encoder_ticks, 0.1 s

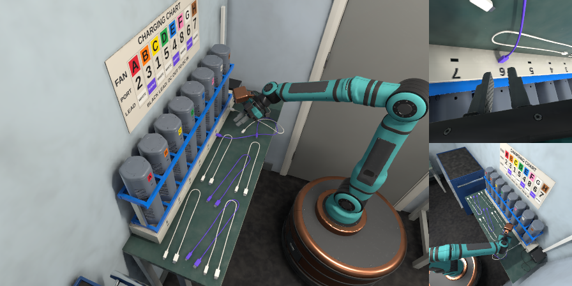R joints 10 -2 120 63 49 -98, 701 37 870, 52 59 -62, -76 65 -1, 22. Camera 308 947 1833, 33 -57 -75, -87 -50 0
2164,2030,3418,2761,2608,929,22

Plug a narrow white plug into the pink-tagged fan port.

2222,2074,3368,2698,2793,822,22
